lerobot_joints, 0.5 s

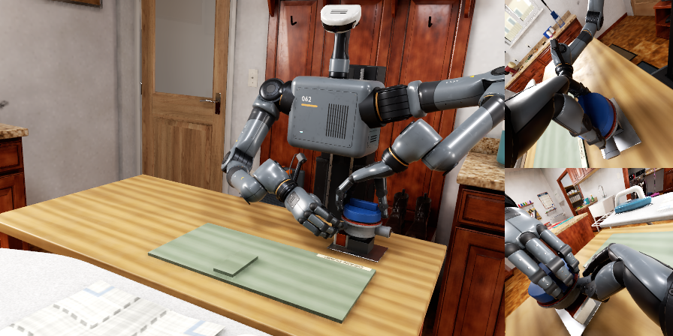R joints 31 13 -42 83 -106 43 -157, 459 218 71, -42 75 -50, 88 48 -1, 13, tips 17 32 123, 25 61 125, 6 64 125, -13 56 121. L joints 89 107 -113 115 -40 52 92, 412 268 112, 1 0 -100, -12 99 0, 87, tips 16 5 124, 28 -98 126, 6 -98 124, -17 -95 121. Torso joints 646. Base. Camera 1420 617 455, -80 -55 -24, -58 81 6
{"right_j1.pos": 30.9, "right_j2.pos": 13.3, "right_j3.pos": -41.6, "right_j4.pos": 83.5, "right_j5.pos": -106.1, "right_j6.pos": 42.7, "right_j7.pos": -157.2, "right_grip.pos": 14, "right_thumb_x.pos": 17.0, "right_thumb_y.pos": 32.5, "right_thumb_z.pos": 122.9, "right_index_x.pos": 24.8, "right_index_y.pos": 60.9, "right_index_z.pos": 124.6, "right_middle_x.pos": 5.6, "right_middle_y.pos": 64.1, "right_middle_z.pos": 124.7, "right_ring_x.pos": -13.4, "right_ring_y.pos": 56.4, "right_ring_z.pos": 121.3, "left_j1.pos": 89.4, "left_j2.pos": 107.3, "left_j3.pos": -113.2, "left_j4.pos": 115.3, "left_j5.pos": -40.0, "left_j6.pos": 51.6, "left_j7.pos": 91.8, "left_grip.pos": 91, "left_thumb_x.pos": 15.6, "left_thumb_y.pos": 5.5, "left_thumb_z.pos": 124.0, "left_index_x.pos": 28.3, "left_index_y.pos": -98.3, "left_index_z.pos": 125.9, "left_middle_x.pos": 5.6, "left_middle_y.pos": -98.4, "left_middle_z.pos": 124.5, "left_ring_x.pos": -16.9, "left_ring_y.pos": -94.8, "left_ring_z.pos": 121.3, "t1.pos": 646.2, "forward.pos": 0.0, "left.pos": 0.0, "turn_left.pos": 0.0}

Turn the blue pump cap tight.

{"right_j1.pos": 30.9, "right_j2.pos": 13.4, "right_j3.pos": -41.6, "right_j4.pos": 83.7, "right_j5.pos": -106.3, "right_j6.pos": 42.6, "right_j7.pos": -156.8, "right_grip.pos": 0, "right_thumb_x.pos": 21.6, "right_thumb_y.pos": 57.6, "right_thumb_z.pos": 112.9, "right_index_x.pos": 23.3, "right_index_y.pos": 43.3, "right_index_z.pos": 117.8, "right_middle_x.pos": 5.6, "right_middle_y.pos": 55.2, "right_middle_z.pos": 120.6, "right_ring_x.pos": -13.5, "right_ring_y.pos": 56.4, "right_ring_z.pos": 121.3, "left_j1.pos": 95.3, "left_j2.pos": 86.2, "left_j3.pos": -115.0, "left_j4.pos": 99.5, "left_j5.pos": -43.3, "left_j6.pos": 83.1, "left_j7.pos": 50.2, "left_grip.pos": 75, "left_thumb_x.pos": 17.7, "left_thumb_y.pos": -12.0, "left_thumb_z.pos": 127.1, "left_index_x.pos": 27.4, "left_index_y.pos": -90.0, "left_index_z.pos": 127.4, "left_middle_x.pos": 5.6, "left_middle_y.pos": -90.0, "left_middle_z.pos": 124.6, "left_ring_x.pos": -17.2, "left_ring_y.pos": -94.6, "left_ring_z.pos": 121.3, "t1.pos": 645.3, "forward.pos": 0.0, "left.pos": 0.0, "turn_left.pos": 0.0}
